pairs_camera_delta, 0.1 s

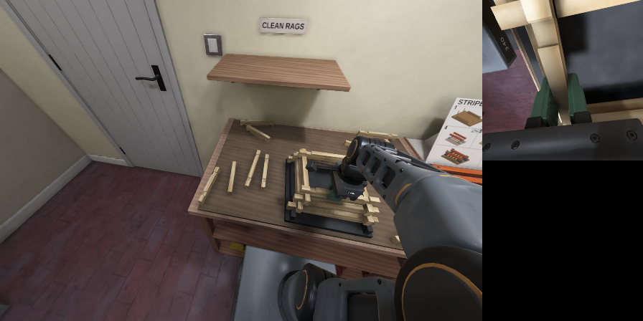R 299 108 519, -1 67 74, 20 -73 66, 15. Base. Camera 1398, 0 -67 -74

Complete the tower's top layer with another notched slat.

position x=+0 y=+1 z=+1 grip=+17
